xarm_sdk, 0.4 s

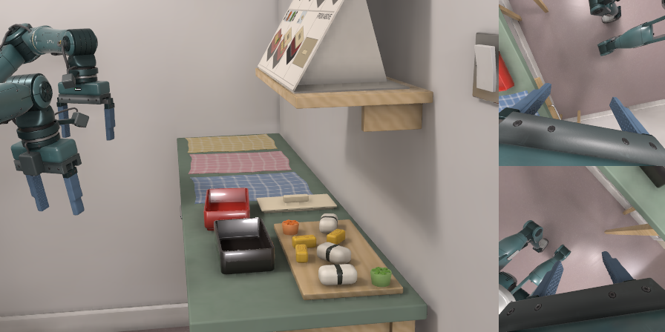R 343 -200 939, 14 12 -98, 80 -60 4, 73. L 371 184 994, 0 0 -100, -87 50 0, 110. Base. Camera 497 -1353 1281, 16 96 -24, 99 -17 -2
right.set_servo_cartesian([342.9, -199.7, 938.8, 177.6, -10.1, 53.3])
right.set_gripper_position(564)
left.set_servo_cartesian([371.0, 184.0, 993.6, 179.8, 0.1, -120.0])
left.set_gripper_position(850)
base.move(0.0, 0.0, 0.0)

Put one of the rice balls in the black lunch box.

right.set_servo_cartesian([346.3, -193.2, 939.9, 177.5, -13.3, 35.6])
right.set_gripper_position(533)
left.set_servo_cartesian([357.6, 196.0, 989.2, 180.0, 0.1, -112.2])
